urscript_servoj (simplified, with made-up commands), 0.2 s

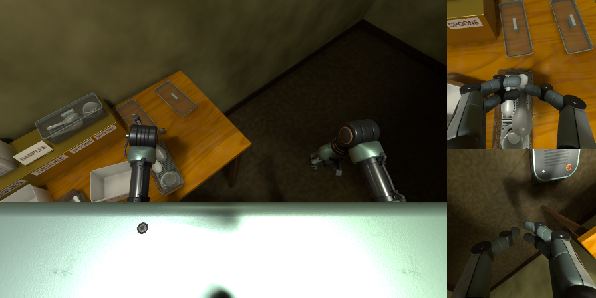R joints -10 31 110 31 -97 -75, 365 -362 145, -1 0 -100, 8 100 0, 5, tips 0 -11 145, 12 11 147, -12 11 147. L joints -8 -3 108 -20 -73 119, 476 292 151, 45 29 -85, 50 -87 -3, 5, tips 0 13 129, 12 -9 130, -12 -9 131. Torso joints 945. Base. Head 0 65. Camera 113 -2 834, 42 0 -91, 0 -100 0
right: servoj([-0.1784, 0.5370, 1.9181, 0.5350, -1.6973, -1.3112])
right: rq_move(245)
right: set_thumb([0.000, -0.011, 0.145])
right: set_index([0.012, 0.011, 0.147])
right: set_middle([-0.012, 0.011, 0.147])
left: servoj([-0.1428, -0.0477, 1.8933, -0.3445, -1.2711, 2.0842])
left: rq_move(244)
left: set_thumb([0.000, 0.013, 0.129])
left: set_index([0.012, -0.009, 0.130])
left: set_middle([-0.012, -0.009, 0.131])
set_torso([0.945])
set_base([0.000, 0.000, 0.0000])
set_head([0.0000, 1.1403])

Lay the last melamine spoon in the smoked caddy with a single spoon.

left: servoj([-0.1475, -0.0606, 1.8390, -0.3617, -1.2140, 2.1008])
left: rq_move(251)
left: set_thumb([0.000, 0.011, 0.129])
left: set_index([0.012, -0.008, 0.129])
left: set_middle([-0.012, -0.008, 0.130])
